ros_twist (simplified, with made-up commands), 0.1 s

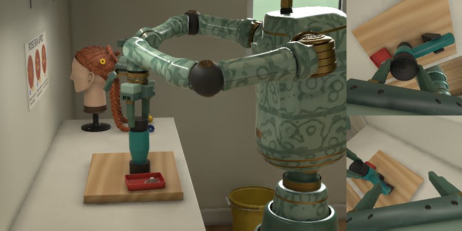R 590 -145 250, 49 49 -72, 71 -71 1, 110. L 545 51 194, 1 1 -100, -66 -75 -1, 58. Base. Camera 655 1696 627, -13 -96 -25, -99 13 -1

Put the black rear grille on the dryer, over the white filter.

right_twist: {linear: {x: 0.000, y: 0.000, z: 0.000}, angular: {x: 0.00, y: 0.00, z: 0.00}}
right_gripper: {position: 0.110}
left_twist: {linear: {x: -0.001, y: -0.002, z: -0.020}, angular: {x: 0.03, y: 0.03, z: -0.81}}
left_gripper: {position: 0.048}
cmd_vel: {linear: {x: 0.000, y: 0.000}, angular: {z: 0.00}}
